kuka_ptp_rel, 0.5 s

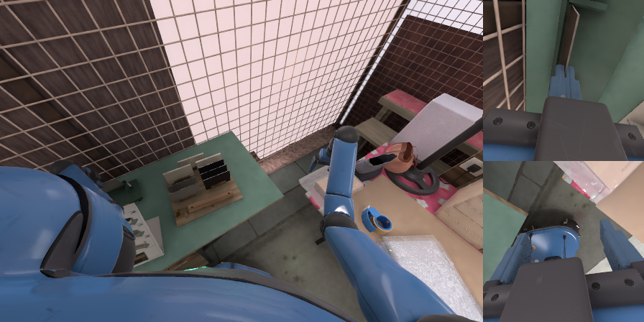R joints 2 33 79 0 -112 -2, 617 -234 226, 0 0 -100, 0 -100 0, 94. L joints 68 38 52 6 -77 -113, 336 786 138, 18 18 -97, -68 -69 -26, 1. Torso joints 747. Base. Camera 102 18 903, 57 14 -81, 24 -97 0

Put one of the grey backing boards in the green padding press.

L: PTP_REL {A1 0.08, A2 1.28, A3 -5.21, A4 0.43, A5 3.39, A6 -0.49}
L: GRIP(40.9)
